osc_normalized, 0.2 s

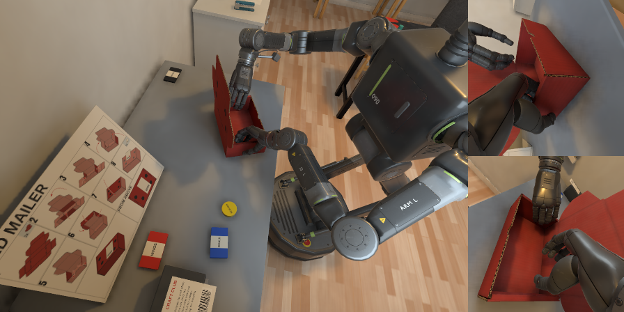R 440 -262 870, 16 -2 -99, 26 97 2, 42, tips 15 19 124, 21 76 126, 4 76 125, -13 76 122, -28 78 109. L 447 -84 802, 57 2 -82, -5 100 -1, 18, tips 15 -30 124, 21 -63 125, 4 -63 125, -12 -64 121, -28 -66 109. Base. Camera 651 392 1503, -19 -53 -83, -98 18 10

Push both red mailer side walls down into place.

[0.054, -0.129, 0.022, -0.027, -0.196, 0.082, 0.46, -0.001, 0.011, 0.003, 0.000, -0.022, 0.000, 0.000, -0.020, 0.003, 0.000, -0.024, 0.000, 0.003, -0.026, 0.000, -0.022, -0.002, 0.028, -0.036, 0.226, -0.010, 0.63, 0.000, 0.000, 0.000, 0.000, 0.000, 0.000, 0.000, 0.000, 0.000, 0.000, 0.000, 0.000, 0.000, 0.000, 0.000, 0.000, 0.000, 0.000]
